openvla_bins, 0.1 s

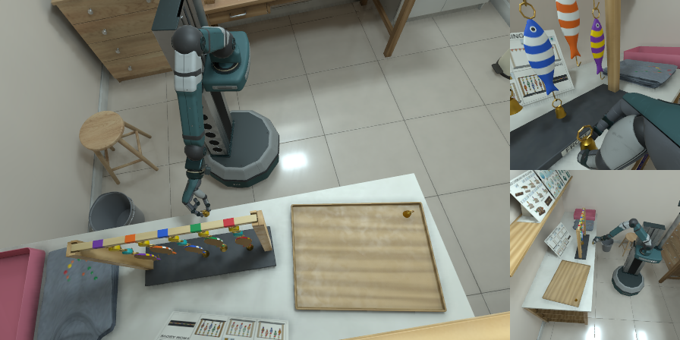R -195 159 1082, 51 77 38, -80 59 -13, 9, tips 15 29 124, 15 60 126, 6 45 63. Base. Camera 1908, -10 -40 -91

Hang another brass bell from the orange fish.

128 128 128 128 128 128 0 128 128 128 128 128 128 128 128 128 126 128 128
